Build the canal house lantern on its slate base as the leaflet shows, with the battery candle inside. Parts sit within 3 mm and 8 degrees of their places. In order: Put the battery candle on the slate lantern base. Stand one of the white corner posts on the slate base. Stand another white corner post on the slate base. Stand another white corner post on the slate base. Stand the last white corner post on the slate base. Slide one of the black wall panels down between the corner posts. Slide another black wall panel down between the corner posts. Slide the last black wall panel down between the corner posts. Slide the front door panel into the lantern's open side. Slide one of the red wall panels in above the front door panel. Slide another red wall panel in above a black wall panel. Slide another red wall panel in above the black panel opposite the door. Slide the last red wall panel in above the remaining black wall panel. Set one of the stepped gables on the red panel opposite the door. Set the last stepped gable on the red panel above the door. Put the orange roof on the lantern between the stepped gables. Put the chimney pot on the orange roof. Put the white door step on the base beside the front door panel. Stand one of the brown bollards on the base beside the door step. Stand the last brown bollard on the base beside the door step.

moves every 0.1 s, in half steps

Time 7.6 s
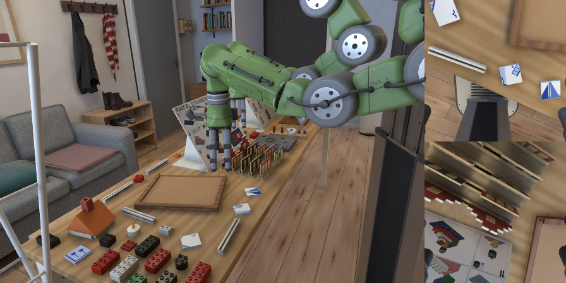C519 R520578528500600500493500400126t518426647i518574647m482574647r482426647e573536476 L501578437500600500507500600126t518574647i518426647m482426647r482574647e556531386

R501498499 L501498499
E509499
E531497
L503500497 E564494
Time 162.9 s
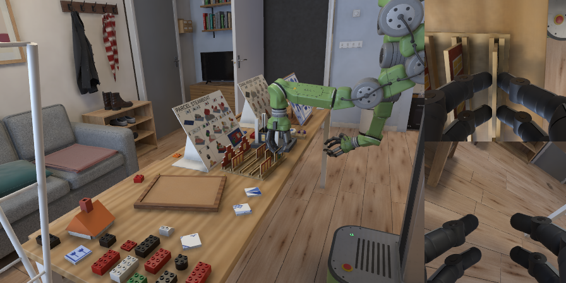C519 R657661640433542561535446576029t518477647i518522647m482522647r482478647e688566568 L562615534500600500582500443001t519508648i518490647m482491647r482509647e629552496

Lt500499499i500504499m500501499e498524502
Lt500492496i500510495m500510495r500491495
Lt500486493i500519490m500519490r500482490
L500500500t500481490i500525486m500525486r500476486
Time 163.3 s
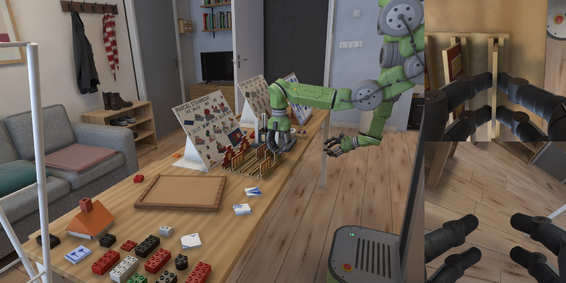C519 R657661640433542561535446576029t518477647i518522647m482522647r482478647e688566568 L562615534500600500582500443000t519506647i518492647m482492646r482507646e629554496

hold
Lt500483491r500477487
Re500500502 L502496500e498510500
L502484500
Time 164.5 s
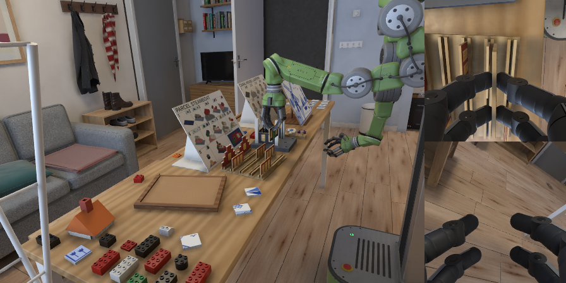C519 R657661640433542561535446576029t518477647i518522647m482522647r482478647e688566568 L557590543500600499583500444000t519506647i518492647m482492646r482506646e622544501

L472416592
L484418605500496500500
L497426611502494502500e458444569
L514436617502494502500e470450570
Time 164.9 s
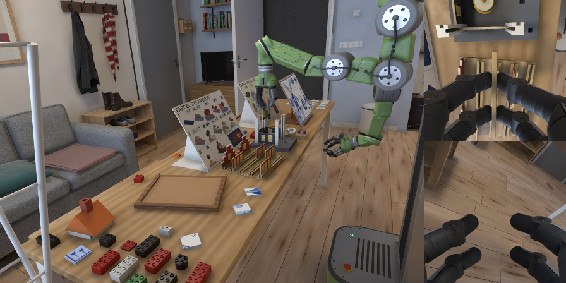C519 R657661640433542561535446576029t518477647i518522647m482522647r482478647e688566568 L554573566500600499585499447000t519506647i518492647m482492646r482506646e611530515

L526448618502496500500e480454571
Re500502498 L540468604502496500500
L552488583502496502500
L558508552502496502500
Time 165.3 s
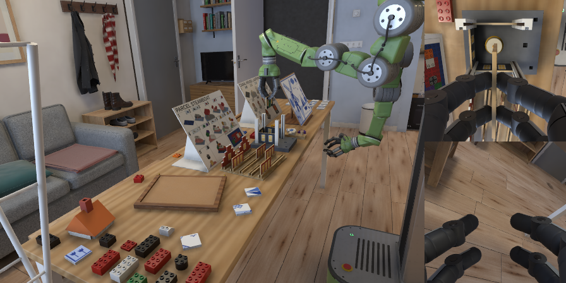C519 R657661640433542561535446576029t518477647i518522647m482522647r482478647e688566568 L563568587500600499587500450000t519506647i518492647m482492646r482506646e610523528

L559518523
L558530495502498500500
L550536478
L530534478
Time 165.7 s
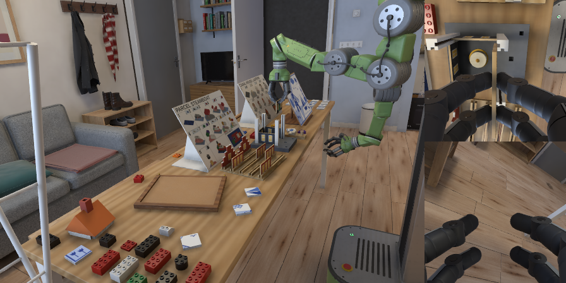C519 R657661640433542561536446576029t518477647i518522647m482522647r482478647e688566568 L574575586500600500587500451000t519506647i518492647m482492646r482506646e617527525

L513528488
L504516496
hold
hold
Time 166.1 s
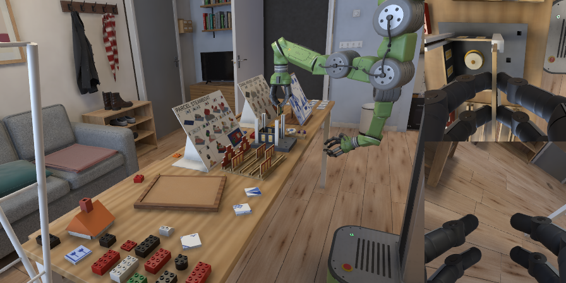C519 R657661640433542561535446576029t518477647i518522647m482522647r482478647e688566568 L575577585500600500587500451000t519506647i518492647m482492646r482506646e618530523

L502498498
L502498498500498500500
hold
L500500496500500500500
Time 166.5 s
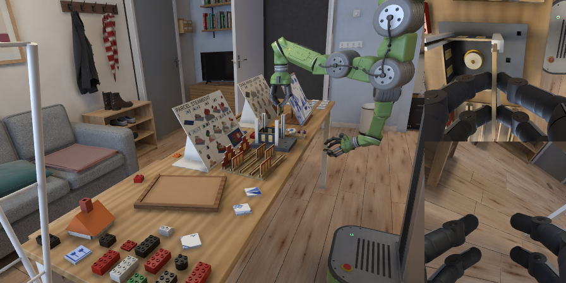C519 R657661640433542561536446576029t518477647i518522647m482522647r482478647e688566568 L575577585500600500588500452000t519506647i518492647m482492646r482506646e618530523

L499504492
L499506490
L499504488
L497502488
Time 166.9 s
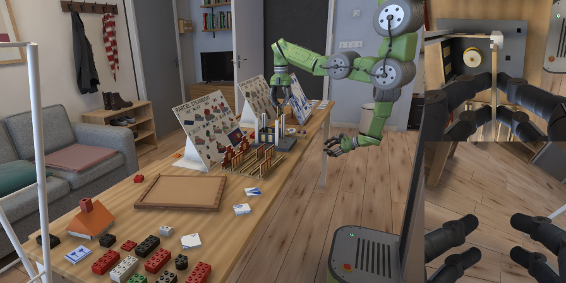C519 R657661640433542561535446576029t518477647i518522647m482522647r482478647e688566568 L574579584500600500587500451000t519506647i518492647m482492646r482506646e618530522

L499504488
L499506492
L500506498
L502506500
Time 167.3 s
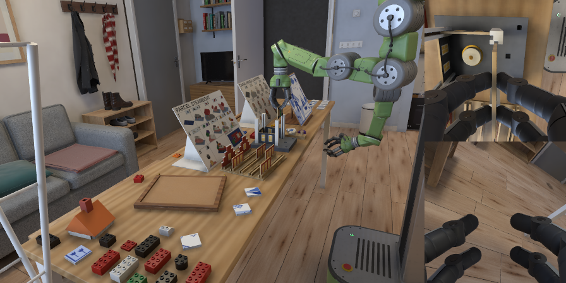C519 R657661640433542561535446576029t518477647i518522647m482522647r482478647e688566568 L574580583500600500587500451000t519506647i518492647m482492646r482506646e618531522

L502508500
L502510498
L502508498
hold
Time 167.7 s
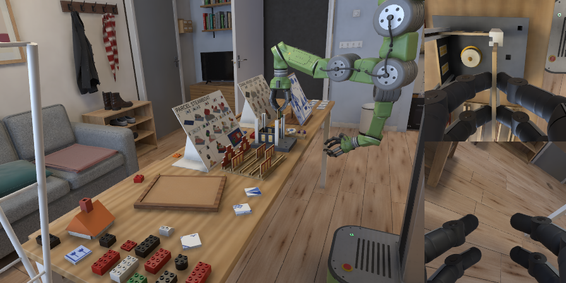C519 R657661640433542561535446576029t518477647i518522647m482522647r482478647e688566568 L574582583500600500587500452000t519506647i518492647m482492646r482506646e619532521

hold
hold
L500514498
L500532498502502500500
L502550498
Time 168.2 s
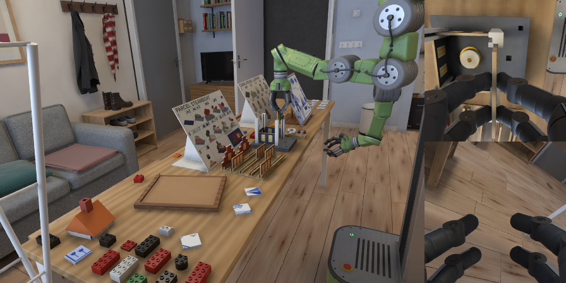C519 R657661640433542561535446576029t518477647i518522647m482522647r482478647e688566568 L574586583500600500587500451000t519506647i518492647m482492646r482506646e619534521

L502562498i500525486m500523488
L502570498502500502500
L502572498
Re500500502 L502568496502502502500e505542493
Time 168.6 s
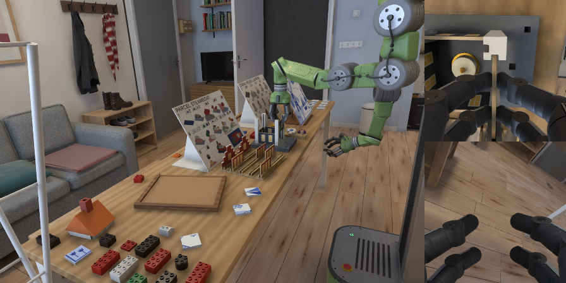C519 R657661640433542561535446576029t518477647i518522647m482522647r482478647e688566568 L574600583500600501587501451000t519506647i518492647m482492646r482506646e620542520

L502558498
L502540498
L502524498502500502500
L502514498
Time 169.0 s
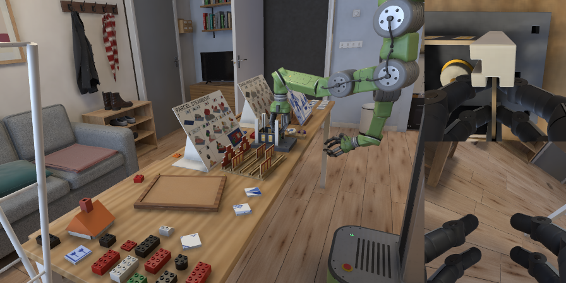C519 R657661640433542561535446576029t518477647i518522647m482522647r482478647e688566568 L574610582499600502587502450000t519506647i518492647m482492646r482506646e620547519

L502508498
hold
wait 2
Lt500492496i500513494m500512495r500488494
Lt500501500i500501500m500501500r500499500
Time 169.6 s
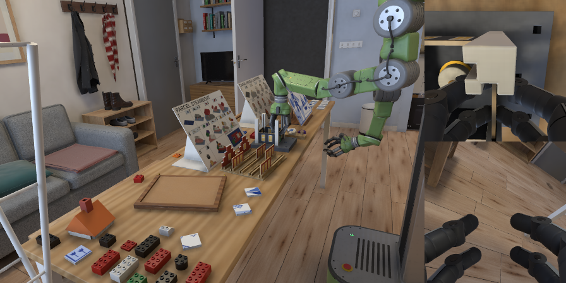C519 R657661640433542561535446576029t518477647i518522647m482522647r482478647e688566568 L574611582499600502587502450000t519506647i518492647m482492646r482507646e620547519

Li500499500m500499500r500501500
Lt500501500i500498500m500498500r500501500
Lt500501499i500498499m500498499r500502499
Lt500502499i500498499m500498499r500502499
Lt500506500i500495500m500494500r500506500
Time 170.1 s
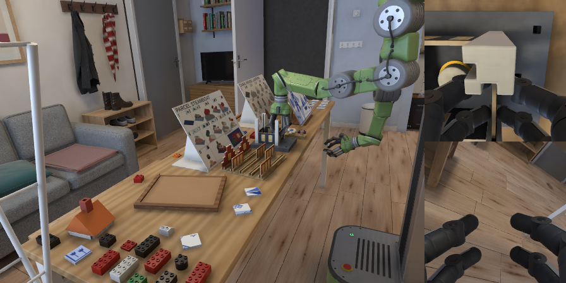C519 R657661640433542561535446576029t518477647i518522647m482522647r482478647e688566568 L574611582499600502587502450005t519509646i518489646m482489646r482510646e620547519

Li500496500m500495500
Li500498500m500498500
hold
L502492500
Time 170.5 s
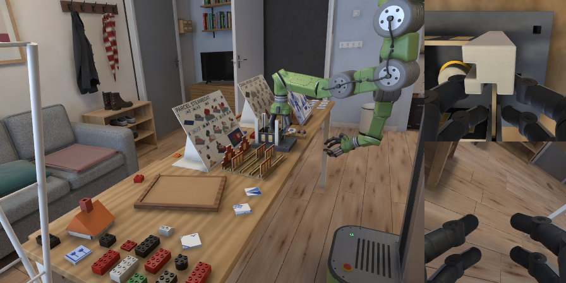C519 R657661640433542561535446576029t518477647i518522647m482522647r482478647e688566568 L574611582499600502587502450012t519514647i518486646m482486646r482515647e620547519

L502478500
L502462498m500500501
L502448498
L500438498
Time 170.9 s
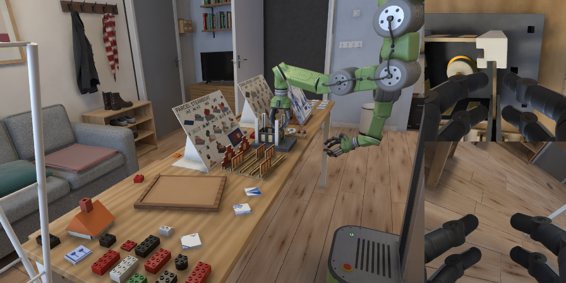C519 R657661640433542561535446576029t518477647i518522647m482522647r482478647e688566568 L574602582499600502587502450012t519514647i518486646m482486647r482515647e620545519

L502436500
L502436500
L500436498
L498438496
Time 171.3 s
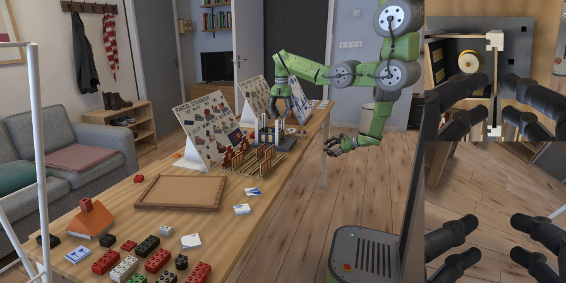C519 R657661640433542561535446576029t518477647i518522647m482522647r482478647e688566568 L574588582499600503587502450012t519514647i518486646m482486647r482515647e620538519

L493442491
L479448476
L458454455498502500500
L440466431
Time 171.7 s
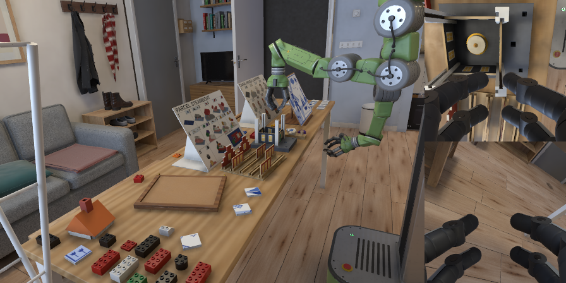C519 R657661640433542561536446576029t518477647i518522647m482522647r482478647e688566568 L567578576499600502586502449012t519514647i518486646m482486647r482515647e618532518

L427480408498504500500
L427492392
L432502383498504500500
L442510380
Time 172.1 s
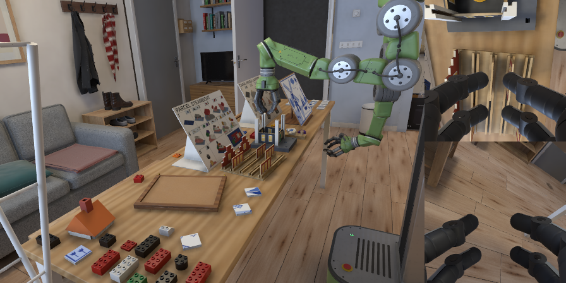C519 R657661640433542561535446576029t518477647i518522647m482522647r482478647e688566568 L552577552499600502585501447012t519514647i518486646m482486647r482515647e614532510

L451518377498504500500
L461526374
L471536374498504500500
L482546379
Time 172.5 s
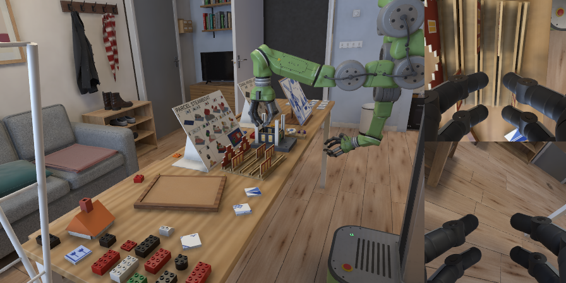C519 R657661640433542561535446576029t518477647i518522647m482522647r482478647e688566568 L544583526500600501583501445012t519514647i518486646m482486647r482515647e614537500

L491560388496502500500
L499568407496504500500
L503572437
L504566465
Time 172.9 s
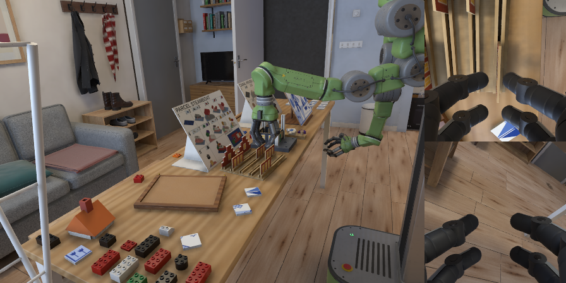C519 R657661640433542561535445576029t518477647i518522647m482522647r482478647e688566568 L543596509500600500582500443012t519514647i518486646m482486647r482515647e618545494

L503550488
L502528498
L502510500500500500500
hold
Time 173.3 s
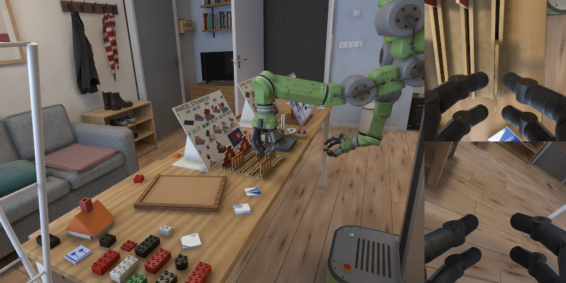C519 R657661640433542561535446576029t518477647i518522647m482522647r482478647e688566568 L543604507500600500582500443012t519514647i518486646m482486647r482515647e618548493

hold
L502510500
L502522500
L502530500
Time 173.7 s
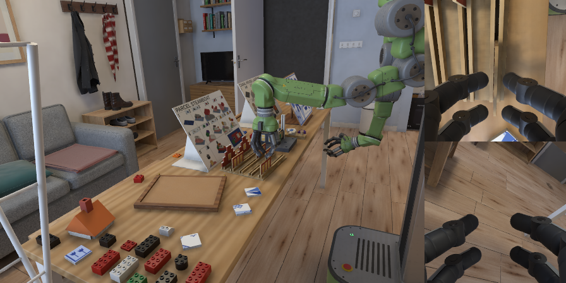C519 R657661640433542561535446576029t518477647i518522647m482522647r482478647e688566568 L543607507500600500582500443012t519514647i518486646m482486647r482515647e619549493

L500530500
L502530498
L502528500t500496500i500502500m500504500r500497500
L502520500t500494500i500505500m500506500r500495500
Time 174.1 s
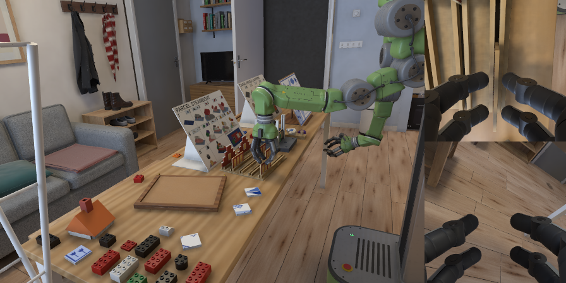C519 R657661640433542561535446576029t518477647i518522647m482522647r482478647e688566568 L543614507500600500582500443010t519512647i518486646m482487647r482514647e619552493

L502514500r500495500
L502508500t500494500i500505500m500506500r500495500
Lt500495500i500505500m500506500r500495500
Lt500499499i500505500m500502499r500495500
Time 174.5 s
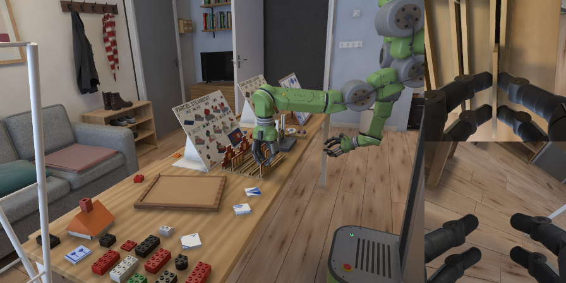C519 R657661640433542561535446576029t518477647i518522647m482522647r482478647e688566568 L543615507500600500582500443001t519508648i518490647m482491648r482509647e619553493

Lt500495498i500505498m500507497r500495498
Lt500489494i500514493m500516492r500486493
Lt500482491i500522487m500524486r500478487
Lt500482490i500524486m500526485r500476486
Li500523487r500477487
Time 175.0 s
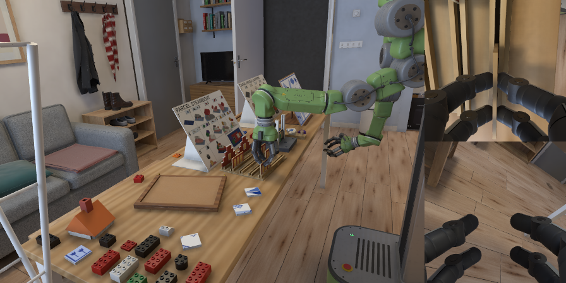C519 R657661640433542561535446576029t518477647i518522647m482522647r482478647e688566568 L543615507500600500582500443000t519507646i518492646m482493647r482507646e619553493

L500496500t500483491m500525486
L500484500
L502470500
L502454500
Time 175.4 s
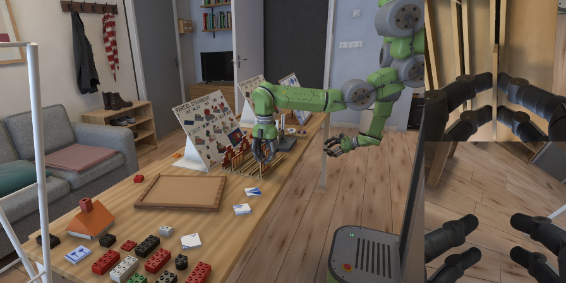C519 R657661640433542561535445576029t518477647i518522647m482522647r482478647e688566568 L543612507500600500582500443000t519506646i518492646m482493647r482507646e619552493

L502440500
L502434500
L502434504
L500426518
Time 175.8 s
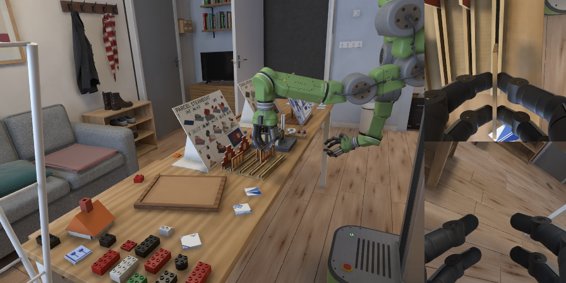C519 R657661640433542561535446576029t518477647i518522647m482522647r482478647e688566568 L543599508500600500582500443000t519506646i518492646m482493647r482507646e618546493

L498418538500498498500e480468514
L498416567500496498500e471472526
L499422593500496498500e468468534
L507432610502496498500e471466542
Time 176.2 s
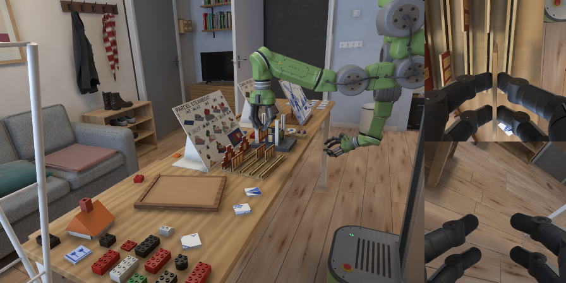C519 R657661640433542561535445576029t518477647i518522647m482522647r482478647e688566568 L542582521500600500583500445000t519506646i518492646m482493647r482507646e613539498

L516444619502496498500
L528456620500496498500
L538462620500494500500
L550468619
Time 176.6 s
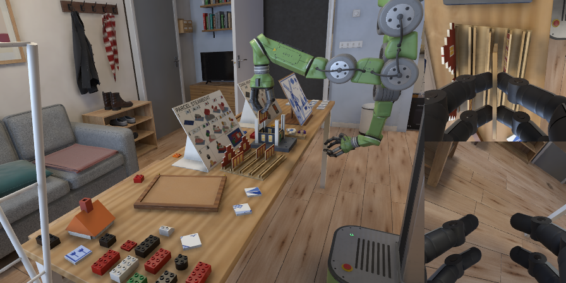C519 R657661640433542561535446576029t518477647i518522647m482522647r482478647e688566569 L548572547501600499585499448000t519506646i518492646m482493647r482507646e610530509

L558476616502496500500
L567484611502496500500e514488547
L575492604502496500500
L579504593502496502500
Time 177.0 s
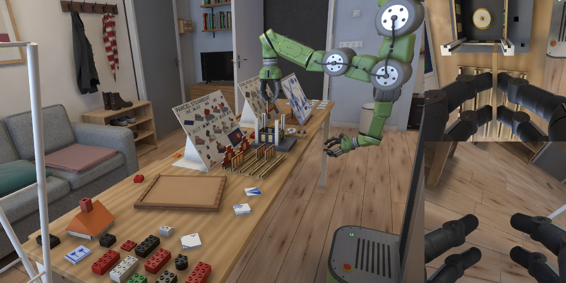C519 R657661640433542561535446576029t518477647i518522647m482522647r482478647e688566568 L561568571501600499587499450000t519506646i518492646m482493647r482507646e613526519

L578514580
L559528554
L536534530
L518536512
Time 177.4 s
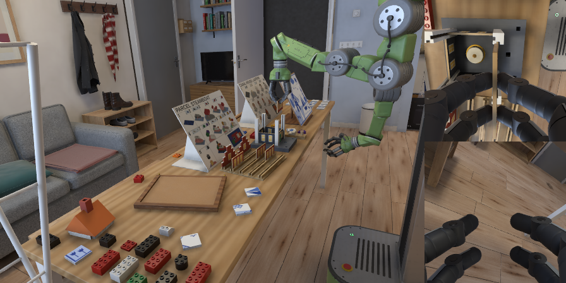C519 R657661640433542561536446576029t518477647i518522647m482522647r482478647e688566568 L574574585500600499587500451000t519506646i518492646m482493647r482507646e618528524

L506528501
L500516498
hold
hold
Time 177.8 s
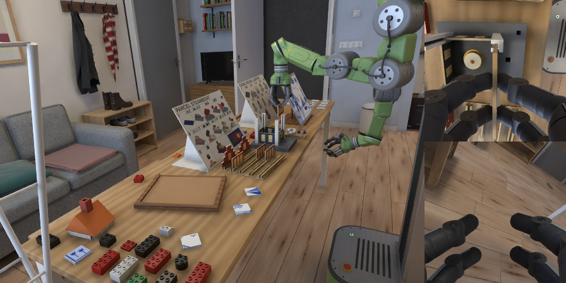C519 R657661640433542561535446576029t518477647i518522647m482522647r482478647e688566568 L575578585500600500587500451000t519506646i518492646m482493647r482507646e618531524

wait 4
L502498496
hold
hold
hold
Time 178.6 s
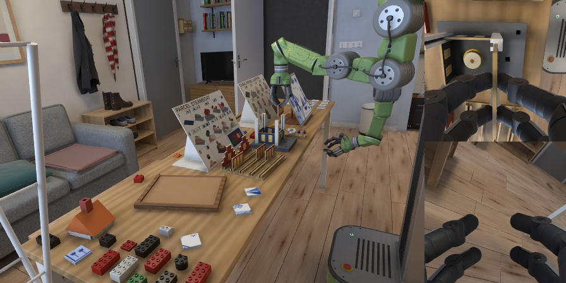C519 R657661640433542561535446576029t518477647i518522647m482522647r482478647e688566568 L575578585500600500587500451000t519506646i518492646m482493647r482507646e618531523

L500500496500500502500
L499502492
L499504490502500502500
L497504488502500502500
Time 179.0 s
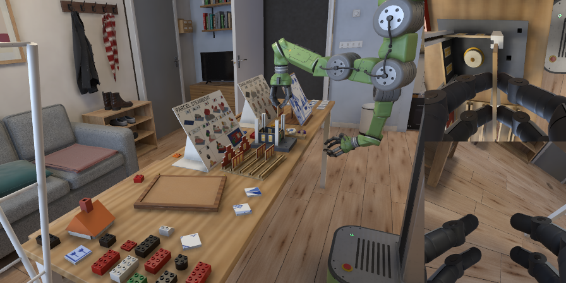C519 R657661640433542561535446576029t518477647i518522647m482522647r482478647e688566568 L574578584499600501587501451000t519506646i518492646m482493647r482507646e619532522

L499506488502502502500
L499504494
L502506498500500502500
L502506500
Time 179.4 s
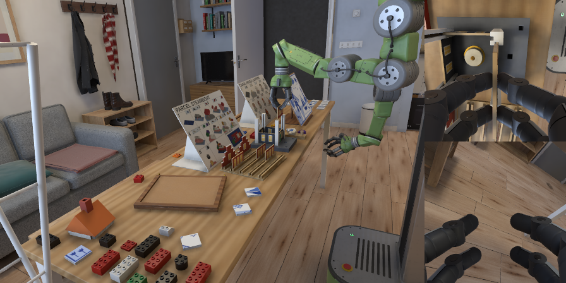C519 R657661640433542561535446576029t518477647i518522647m482522647r482478647e688566568 L574580583498600501587503451000t519506646i518492646m482493647r482507646e619533521

L502510498
L500510498
L500508498
L502504498
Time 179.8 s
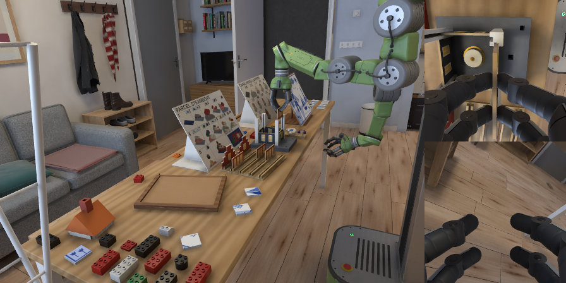C519 R657661640433542561535446576029t518477647i518522647m482522647r482478647e688566568 L574582583498600501587503451000t519506646i518492646m482493647r482507646e619534521

L502502498
hold
Lt500484492i500524486m500524487r500477487
L502502498
L502516498
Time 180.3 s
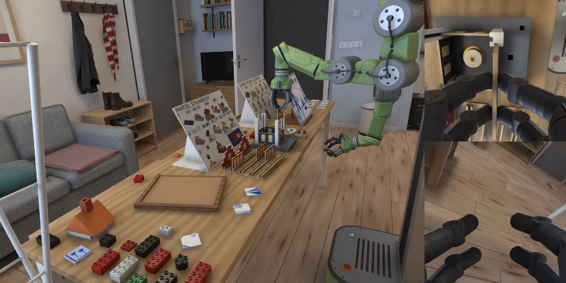C519 R657661640433542561535446576029t518477647i518522647m482522647r482478647e688566568 L574582583498600501587503451000t519506646i518492646m482493647r482507646e620535521

L502534498e500524500
L500552498
L500560498
L502546498
